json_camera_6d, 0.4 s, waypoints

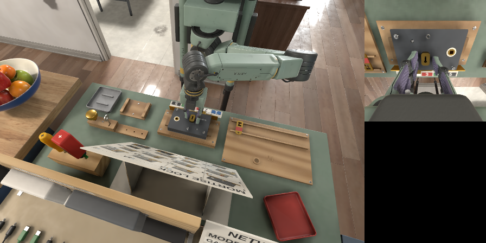R 42 -23 745, 2 54 84, -96 -23 17, 34. Base. Camera 687, -2 -54 -84
{"arm": {"position": [0.042, -0.023, 0.745], "rotation": [-0.284, 0.811, -0.511, -0.958, -0.228, 0.171], "gripper": 0.034}, "base": [0.000, 0.000, 0.000]}

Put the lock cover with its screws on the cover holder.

{"arm": {"position": [0.042, -0.020, 0.750], "rotation": [-0.284, 0.810, -0.513, -0.959, -0.227, 0.171], "gripper": 0.034}, "base": [0.000, -0.001, 0.000]}
